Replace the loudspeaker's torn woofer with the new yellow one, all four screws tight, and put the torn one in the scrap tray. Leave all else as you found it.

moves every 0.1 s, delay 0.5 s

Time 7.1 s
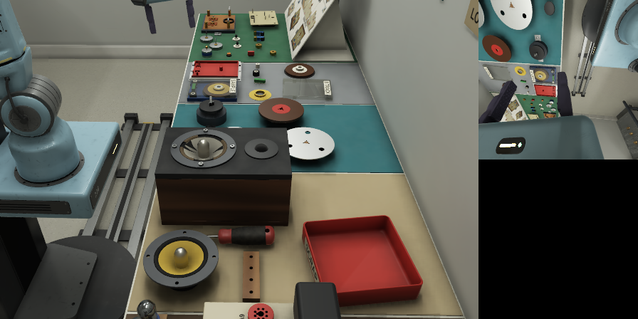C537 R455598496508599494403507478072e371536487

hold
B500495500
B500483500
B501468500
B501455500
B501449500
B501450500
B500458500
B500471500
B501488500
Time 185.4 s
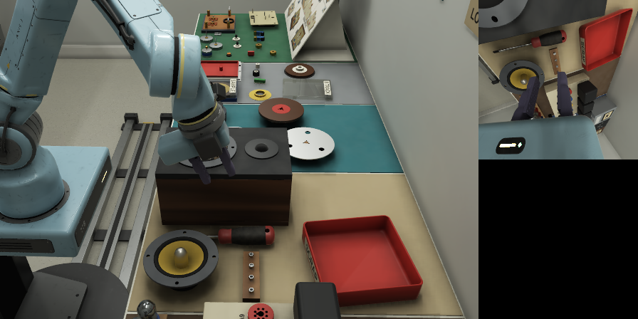C537 R495618403537593507593464495031e427547459

R486500521519524495500e448490467
R488501520519522495500e448494458
R490500518517520496500e457499463
R490500516515517496500e468500474
R493500511510511497500e481501486
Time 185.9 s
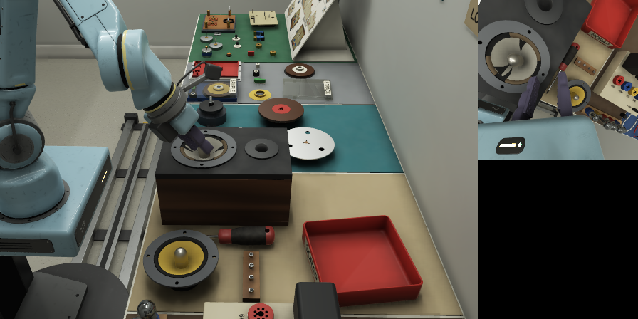C537 R486618418555583510559470425031e406539464

R497500505505505499500e493501495
Re499500499
hold
hold
hold
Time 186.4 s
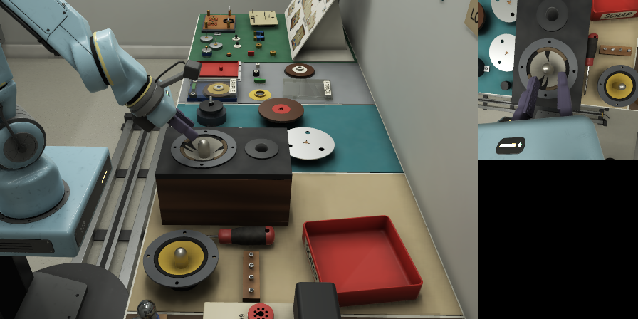C537 R480618428566574511522496403031e382536446

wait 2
R502505501
R505510501
R507515502500499501500
R508518502
R509516503
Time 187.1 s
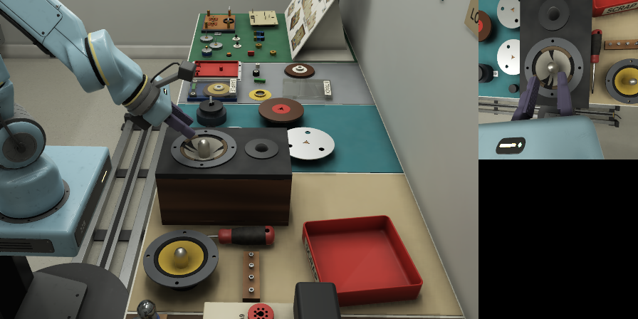C537 R479618429567573512517500402031e380536445

R509513502500500500496
R506510501
R505507504
R502504503
hold
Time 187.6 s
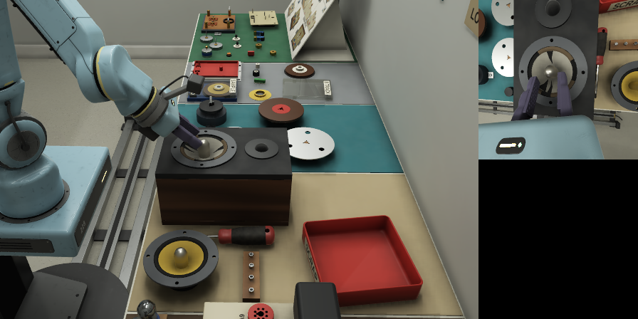C537 R483625430567574512518500402031e392536456

hold
R500500501500500500473
hold
hold
hold
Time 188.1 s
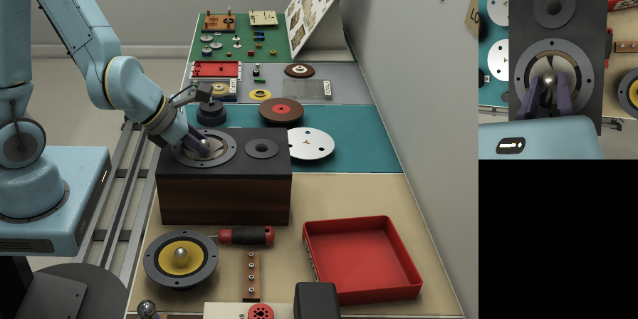C537 R485629431567573512518500402027e403538465

hold
hold
hold
hold
hold
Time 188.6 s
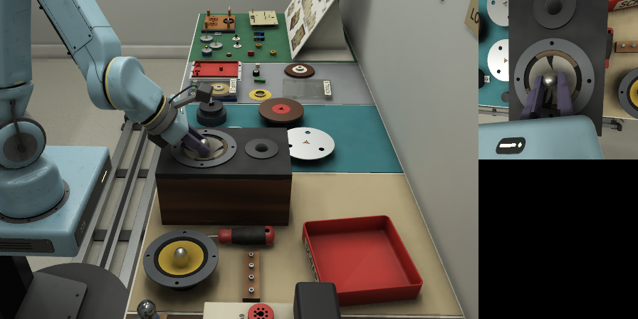C537 R485629431567573512518500402021e404538465

hold
hold
R500500501
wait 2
R500498500
R501493500
R501485500500500499500
R500479501500500499500
R498475500
R500475499
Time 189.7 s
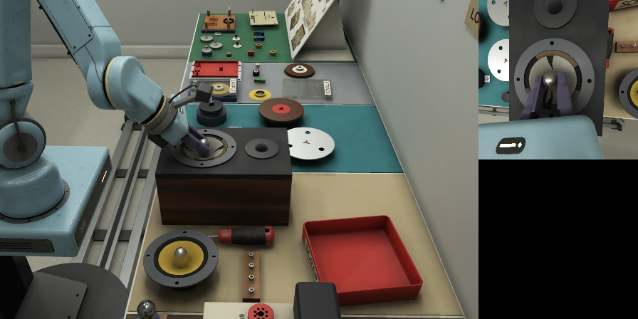C537 R485629432567573512518500402021e403538465

R511472491501501499500
R524470484501502499500e524502528
R529480482500502500500e547506547
R529493481499502500500e553511537
R529499480500502500500
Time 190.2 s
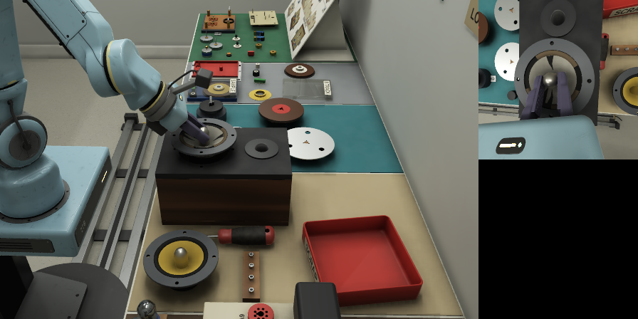C537 R485621432566574512518499402021e392536456

R530500479500502499500
R537500474500503499500
R545501469500504500500
R549501467500504500500
R548500467500503499500
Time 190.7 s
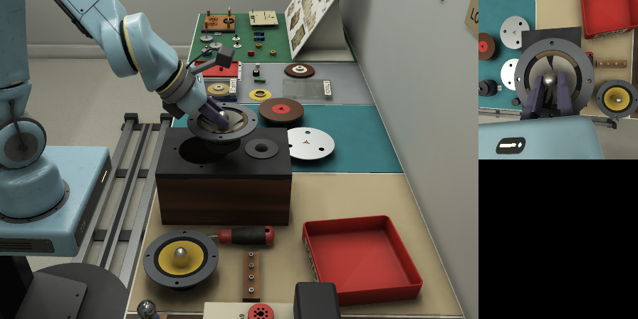C537 R496611424567574510516500401021e404539465

R548500467500503499500
R548500467500503499500
R549500467500504499500
R545506469500504499500
R537521475
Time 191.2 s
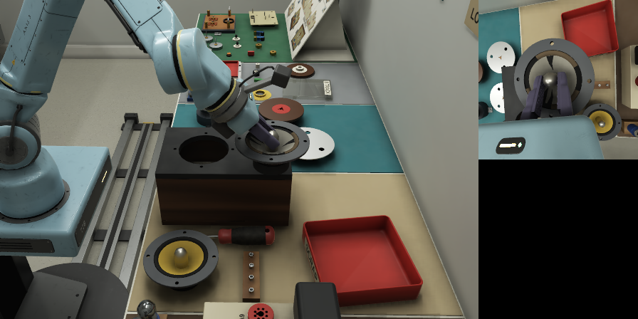C537 R518611410567574507510500401021e433551466

R527536482500502499500
R514543491e519526495
R504542498e513518502
R499530501e507509503
R498517501e503504501
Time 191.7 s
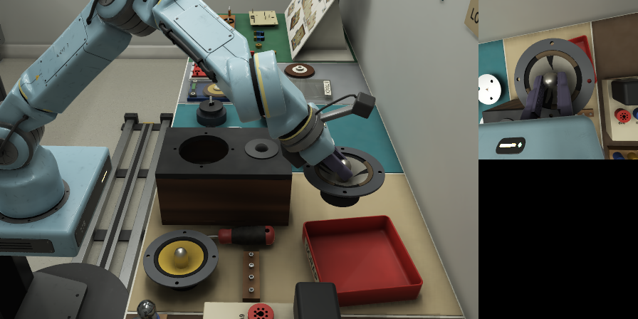C537 R544613392568573503504500400021e457570453

R499506501e501501500
hold
R499498500500500500500
hold
hold
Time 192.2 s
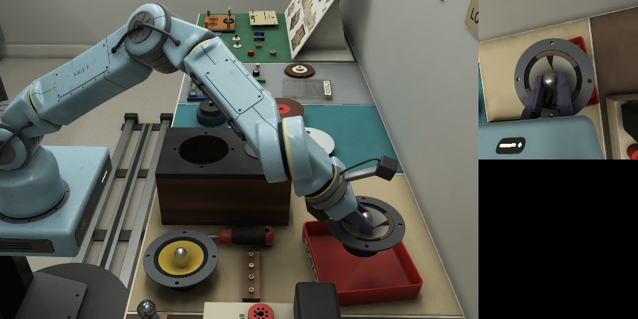C537 R551634387568573502502500400021e466582448

R500501501
R500503501
R500504500
R499504500
R499504500
R499504500
